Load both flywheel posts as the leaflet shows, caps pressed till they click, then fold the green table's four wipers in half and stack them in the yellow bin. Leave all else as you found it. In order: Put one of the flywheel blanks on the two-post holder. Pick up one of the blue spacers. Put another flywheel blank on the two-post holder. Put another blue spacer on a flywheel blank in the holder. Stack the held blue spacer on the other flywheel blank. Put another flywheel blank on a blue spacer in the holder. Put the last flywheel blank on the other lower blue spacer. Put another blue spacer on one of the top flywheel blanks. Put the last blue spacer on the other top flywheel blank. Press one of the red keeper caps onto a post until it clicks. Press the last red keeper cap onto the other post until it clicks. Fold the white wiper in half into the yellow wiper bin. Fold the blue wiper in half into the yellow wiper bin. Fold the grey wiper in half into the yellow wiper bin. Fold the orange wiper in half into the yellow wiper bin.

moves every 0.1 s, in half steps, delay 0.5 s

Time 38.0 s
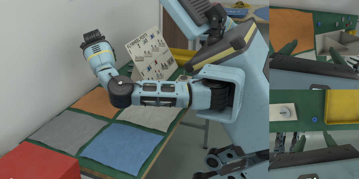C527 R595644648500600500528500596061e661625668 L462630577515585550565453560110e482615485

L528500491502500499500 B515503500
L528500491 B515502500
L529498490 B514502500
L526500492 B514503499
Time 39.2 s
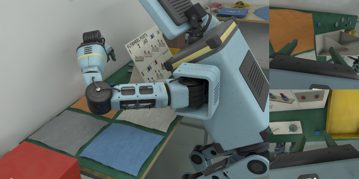C527 R576644655500600500529500596061e642625674 L461630577515585551565452559110e463617481

L505500497 B503500500
hold
hold
hold
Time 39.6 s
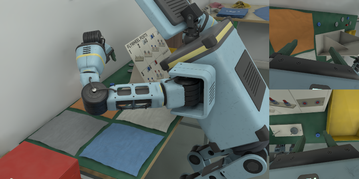C527 R572644656500600500529500596061e638625675 L461630577516585551565453559110e460618481

hold
L499508506498504504496
L499518513496510508487
L496528519494514513500
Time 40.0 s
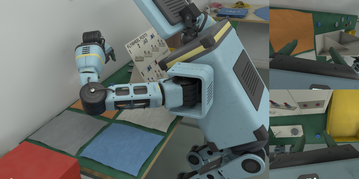C527 R571644657500600500529500596061e637625676 L461630577516585551565452559110e458618481

L495536525492518517492
L495538528491520518500
L495538528491520518492
L493538526492518520500
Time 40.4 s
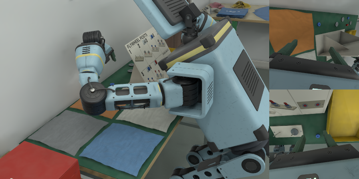C527 R571644656500600500529500596061e637625676 L461631578515585550566454559109e458618481

L493538526492518520491
L495538528492520517500
L495536528492520517492
L493536526492520520500
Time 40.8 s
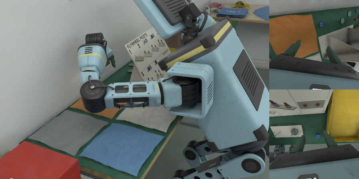C527 R571644657500600500529500596061e637625676 L460638583511589543578465551089e458619488

L495536528492518520492
L495536528492518517500
L496536529491518516497
L503532534495510511500
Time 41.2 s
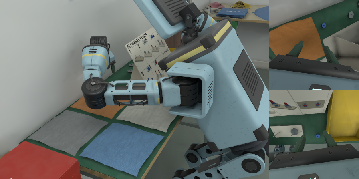C527 R571644657500600500529500596061e637625676 L459646589505593536589480540072e458620496

L512526540499502503497
L513524542
L515524543500500500497
L515526543
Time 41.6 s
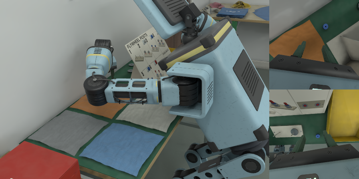C527 R571644657500600500529500596061e637625676 L458654595496595531596495527056e459620503

L512524540
L510520532
L508514523
L504506514
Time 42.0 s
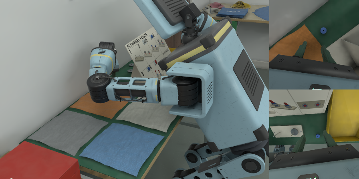C527 R571644657500600500529500596061e637625676 L459661603494596528597500523050e461622512

hold
hold
hold
hold
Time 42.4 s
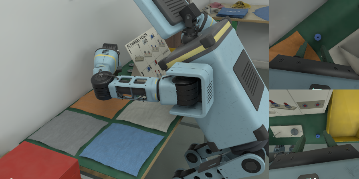C527 R571644657500600500529500596061e637625676 L462666612493596528597500523047e464624520

L499506510
L498512523
L500514529
L499514527
L498514516
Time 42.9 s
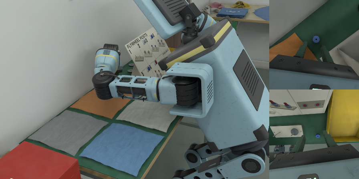C527 R571644657500600500529500596061e637625676 L463667614493596528597500523047e465624522

L501514504
L500514500
L500514500
hold
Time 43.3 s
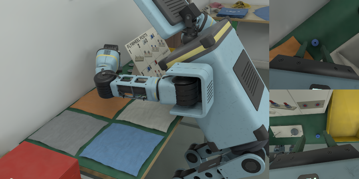C527 R571644657500600500529500596061e637625676 L463669618493596528597500523047e466625525

hold
L499500498
hold
hold
